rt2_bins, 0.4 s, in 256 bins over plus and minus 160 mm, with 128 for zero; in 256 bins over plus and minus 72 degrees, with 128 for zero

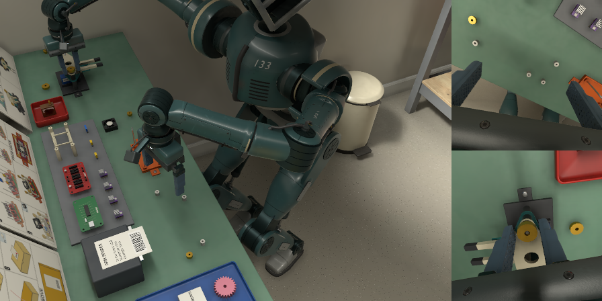R 427 -480 910, 0 0 -100, 98 -19 0, 31. L 508 134 991, 0 0 -100, 0 -100 0, 110. Base. Camera 899 772 1839, -47 -51 -72, -75 66 2

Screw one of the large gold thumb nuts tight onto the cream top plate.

0 128 129 128 128 129 214 183 128 128 128 128 128 128 0 128 128 128
